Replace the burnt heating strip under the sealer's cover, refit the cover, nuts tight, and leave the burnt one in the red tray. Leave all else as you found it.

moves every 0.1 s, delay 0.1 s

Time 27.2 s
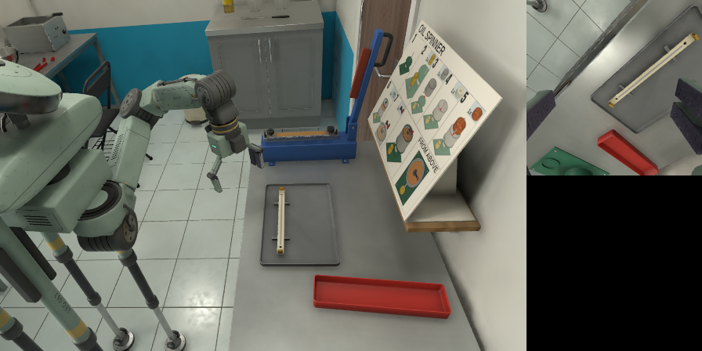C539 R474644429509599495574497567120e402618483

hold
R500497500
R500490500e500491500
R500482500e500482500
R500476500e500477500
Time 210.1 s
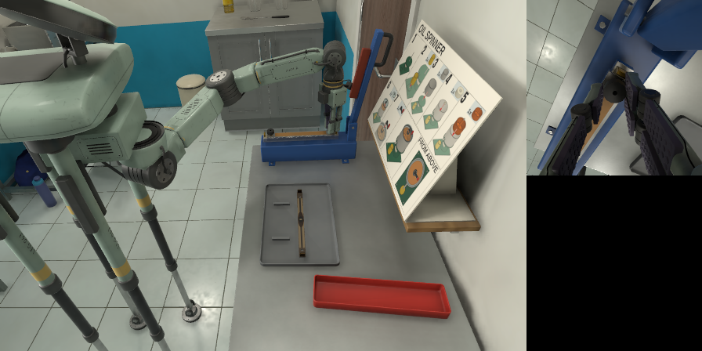C539 R547663515500600500546500411024e460624519

R501500500500453499509e499495500
R500500500500443500500
R500500500500443500500
R500500500500444500500e499495499
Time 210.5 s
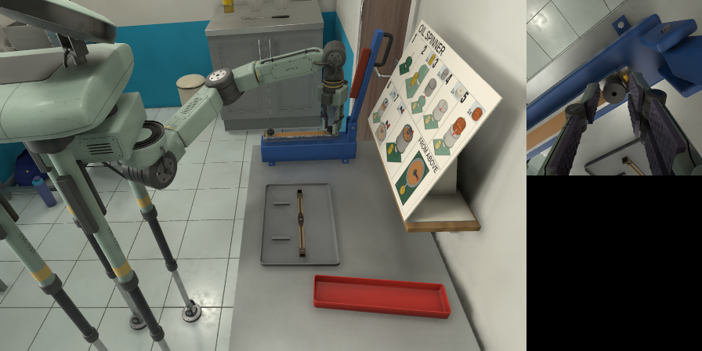C539 R547663515500600500585500447033e459622519

R500500500500444500500
R500499500500444500500
R500500500500444500500e498497500
R500500500500444500500
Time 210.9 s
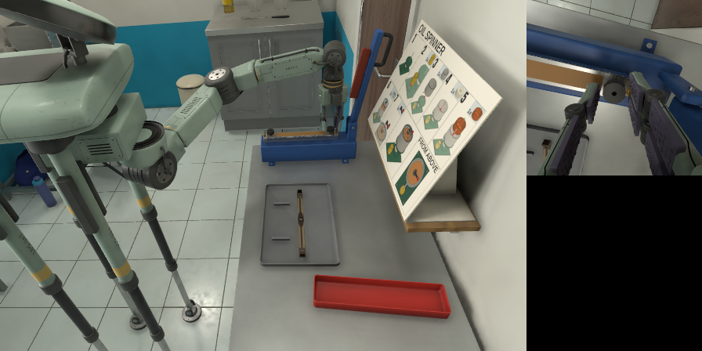C539 R547663515500600500596500528033e459621518

R500500500500444500500e498494499
R500500499500444500500
R500500500500444500500e498494499
R500499500500444500500
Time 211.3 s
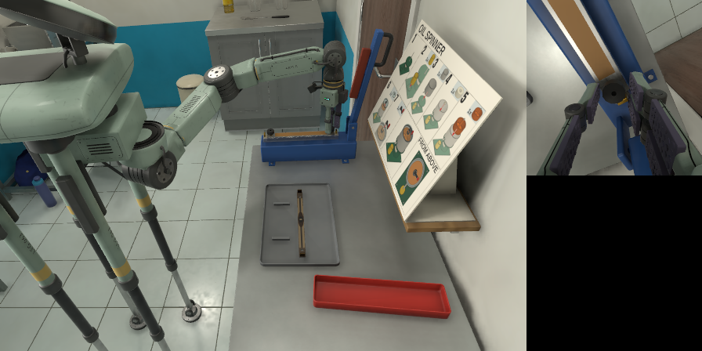C539 R547663515500600500544500590033e459619518

R500500500500444500500e498494499
R500500500500443500500
R500500500500443500500e498492498
R500500500500445500500
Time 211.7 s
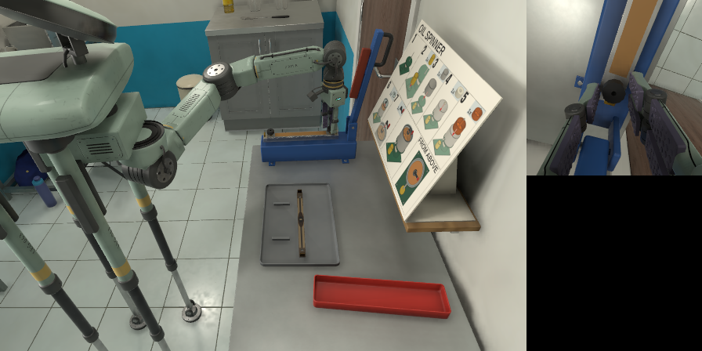C539 R547663515500600500462500593033e458617518

R500500500500444500500
R500500500500444499500e498493499
R500500500500450500484
R500499500500490500500
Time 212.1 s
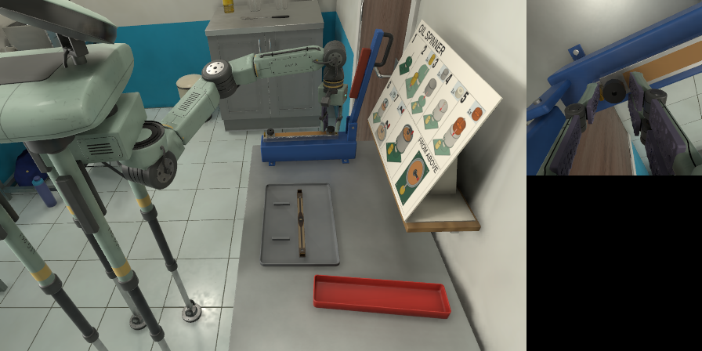C539 R547663515500600500406500535033e457614517

R500500499500532500500e500503501
R500501500500553500500
R499500500500556500500e501506502
R499500500500557500500
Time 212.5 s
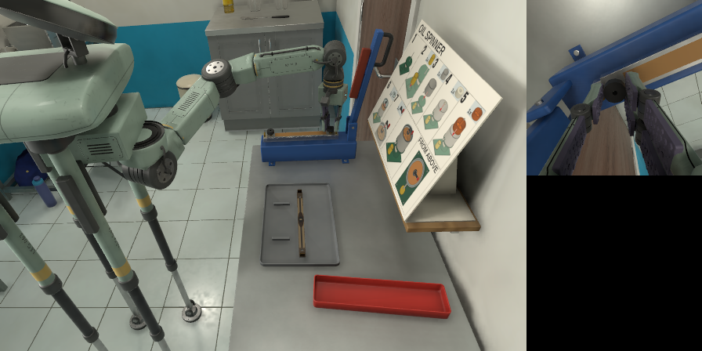C539 R547663515500600500417500556024e458615517

R499500500500557500500e501506502
R499500501500557500490
R499500501500557500500e501504501
R500500501500557500500
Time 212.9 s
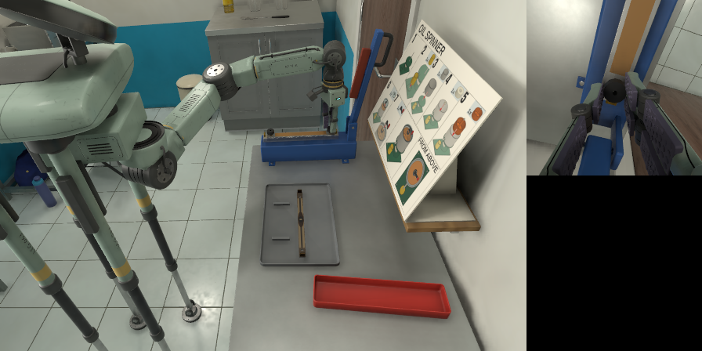C539 R547663515500600500486500599023e458618518

R500500501500556500500e503503500
R500500501500555500500
R500500501501557500500
R500500501501557500500e501504501
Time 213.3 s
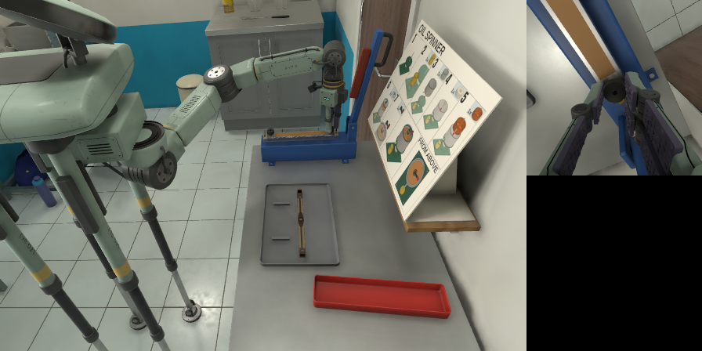C539 R547663515500600500564500577023e458620518

R500500501500556500500
R500500501500556500500e501502500
R500500501500556500500
R501500500500556500500e501503500
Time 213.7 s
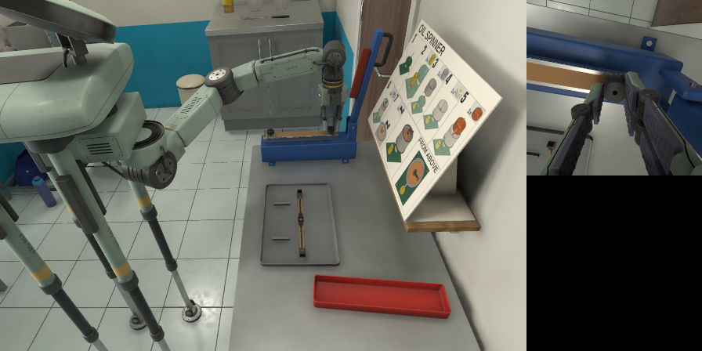C539 R547663515500600500600500503023e459622519

R500500500500493500500
hold
hold
hold
